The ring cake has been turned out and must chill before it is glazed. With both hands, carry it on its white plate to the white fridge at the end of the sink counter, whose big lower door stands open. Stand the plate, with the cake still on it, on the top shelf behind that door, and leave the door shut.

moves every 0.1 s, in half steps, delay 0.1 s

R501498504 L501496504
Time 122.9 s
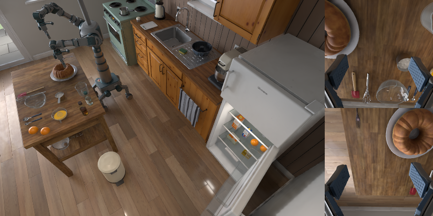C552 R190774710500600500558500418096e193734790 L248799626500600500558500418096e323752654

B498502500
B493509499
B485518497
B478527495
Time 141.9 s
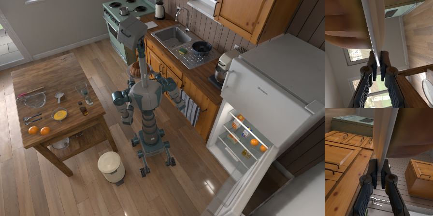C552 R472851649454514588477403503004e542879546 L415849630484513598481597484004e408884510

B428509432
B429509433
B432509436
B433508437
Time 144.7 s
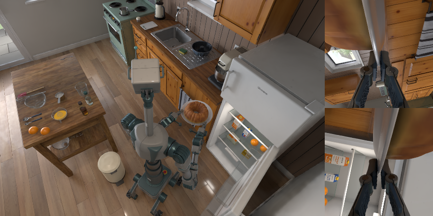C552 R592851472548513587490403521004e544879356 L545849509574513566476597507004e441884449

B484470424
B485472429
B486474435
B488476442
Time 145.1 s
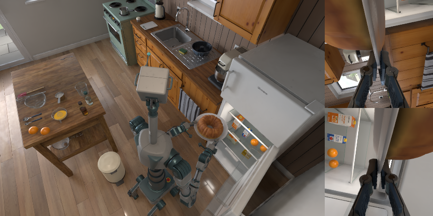C552 R608851431566513574494403523004e535879329 L570849478586513549478597512004e455884442

B490480451
B492484461
B495489472
B497493483
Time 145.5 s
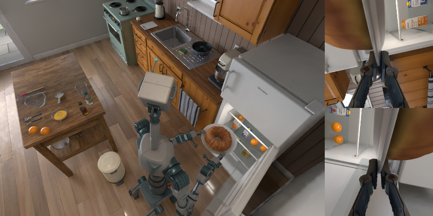C552 R613851407575513565497403523004e528879315 L580849458592513538480597515004e462884437

hold
hold
hold
hold
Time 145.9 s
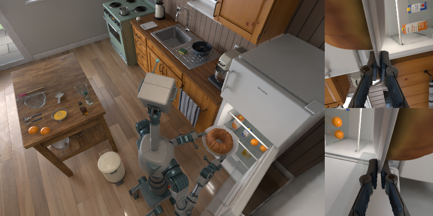C552 R613851405575513564497403523004e527879314 L581849457592513537480597515004e463884437

hold
hold
R498498497500500500500 L496496498500500500500
R496506498e488516517 L496504498e503510500
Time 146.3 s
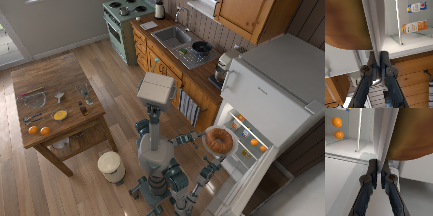C552 R613852405575515565499403523004e528879314 L581849457592515537479597514004e463884436

R497516500e475538533 L496516501e501524502
R496528501e470550536 L496530501e498538501
R496540501e469554532 L496540501502500493500e494542499
R497544500e471550528 L496544501e493542498
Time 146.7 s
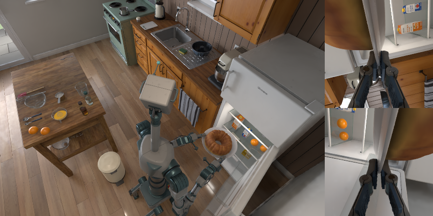C552 R613860405575515565499403523004e522889320 L581857457592515537479597514004e463891436

R494538499e480548523 L496540501e498542497
R494534499e486546518 L496536501e500542497
R494532499e489544519 L496532501e502542499
R497536500e490544516 L496536501e502542499
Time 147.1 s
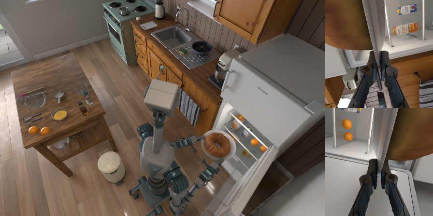C552 R613870405575515565499403523004e518899325 L581868457592515537479597514004e462901435

R497532500501500494500e492544516 L496532501e503542498
R496534498e492544516 L496532501e503542498
R496534498e489544519 L496532501503500495500e503542498
R496532498e491544520 L496532501e503542498
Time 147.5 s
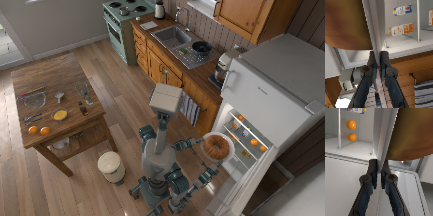C552 R613880405575515565499403523004e515909328 L581877457592514537479597514004e462910435

R496520498e496546524 L496522501e510542500
R497508500501500494500e499534524 L496506501e511532501
R496494501
L494488499502500493500
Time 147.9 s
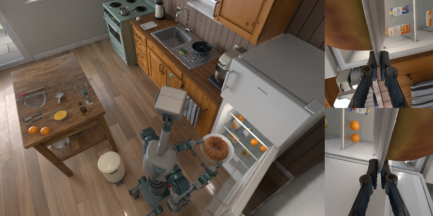C552 R613883405575514565498403523004e514916333 L581881457592514537480597514004e464917435

hold
hold
hold
R497494500501500494500
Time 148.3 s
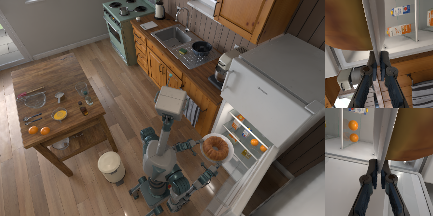C552 R613883405575514565498403523004e514916333 L581881457592514537480597514004e464917435

L496492501503500495500 B503501500
B513501501
B525501501
B528502501
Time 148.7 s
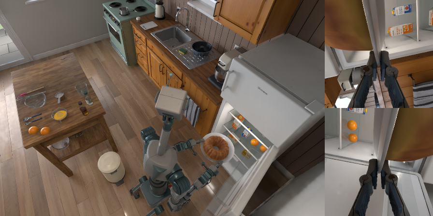C552 R616883408575513565497403523004e518916336 L585881460592513537481597515004e468917438

B519501501
B511501501
B516501501
B525501501
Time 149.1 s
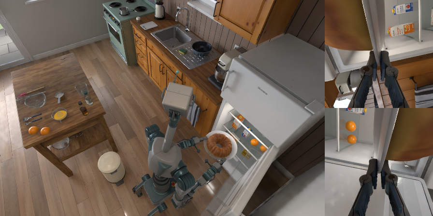C552 R622882413575512565497403522004e524916340 L590880464592512537481597515004e474917442

B526501502
B517501501
B512501500
B518501501
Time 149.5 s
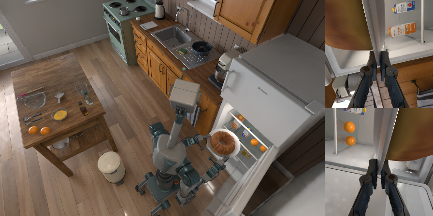C552 R630883419575513565497403523004e532916345 L598881470592513538480597515004e481917447

B526502502
B525502501
B514501501
B511500501
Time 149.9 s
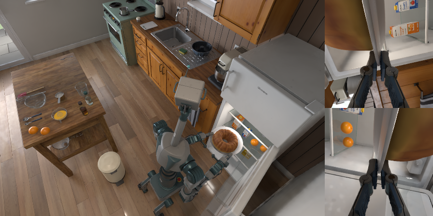C552 R639884425574514566498403523004e540916351 L607882476592514538480597514004e488917453

B519501501
B527502501
B524501501
B513501501
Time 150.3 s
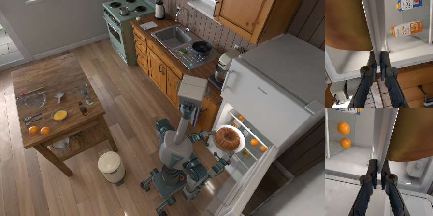C552 R646884431574514566498403523004e547916356 L614882482591514538480597514004e496917458

B512501501
B521501501
B527501501
B522501501
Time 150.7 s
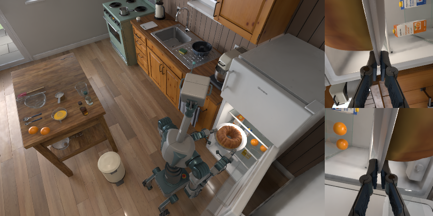C552 R652884435574513566497403523004e554916361 L620881486591513539480597514004e502917462

B512501500
B514501501
B523502501
B527502501
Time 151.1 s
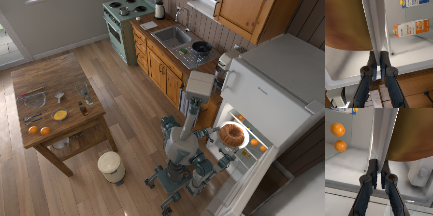C552 R657882439574512566496403522004e561916366 L625880490591512539481597515004e508917467

B520501501
hold
hold
hold
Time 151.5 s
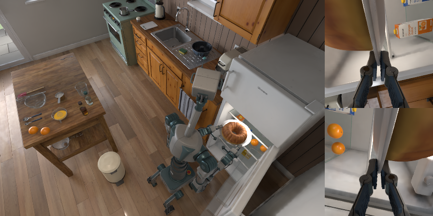C552 R662883443574513566497403523004e565916369 L630881494591513539480597514004e513917470

hold
R501496502499500496500
hold
hold
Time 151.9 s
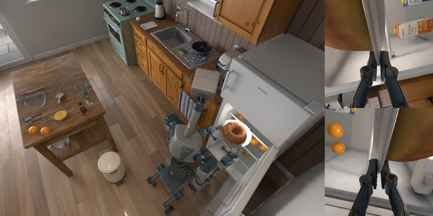C552 R663883443574513566497403523004e565916369 L630881494591513539480597514004e513917470

R505494506 L505494509
R516494518 L516494518
R532492531 L530492532
R545490541 L544492542
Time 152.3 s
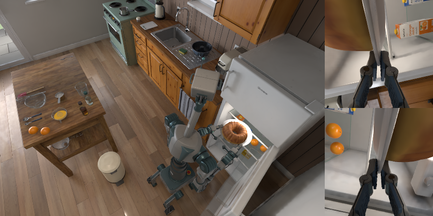C552 R667884447574513566497403523004e570917373 L634881498591513539480597514004e517917473

R558490551 L555492553502500496500e561496551
R565490556 L563490560e566492557
R566490557 L564490562e565486556
R565488556499500496500 L563490563e561480551
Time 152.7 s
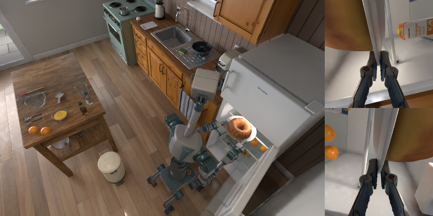C552 R681884459574513566497403523004e584917385 L649881510591513539480597514004e530915484

R566488555 L564490562
R569490552 L564490559
R571492548500500497500 L568490556
R574490546 L569490555e564466542
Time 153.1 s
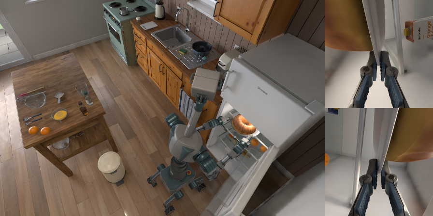C552 R697884472574514566497403524004e598913396 L665882523591513538480597514004e544910492

R573490544 L569490552
R574490541 L568492551
R573490537 L567490546
R572492532 L565492543
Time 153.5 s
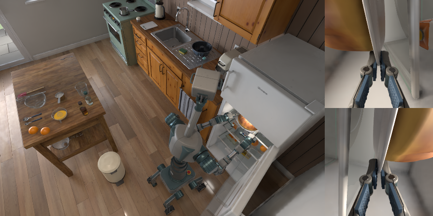C552 R714884482573514567497403524004e612905404 L682882533591513538480597513004e557902499

R568492525 L561492536
R563494519 L558492531
R555494515 L548494526
R548496513 L541496523502498499500e545450515
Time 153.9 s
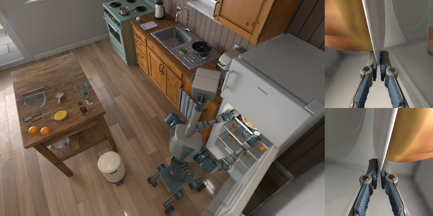C552 R729886489573514567497403523004e624896408 L696883540591513538480597514004e569892500

R536496507499502498500 L529496518e537456514
R524496504 L517496515502500499500e529466505
R516494500 L507494512e523476497
R509492498499502496500 L501492507
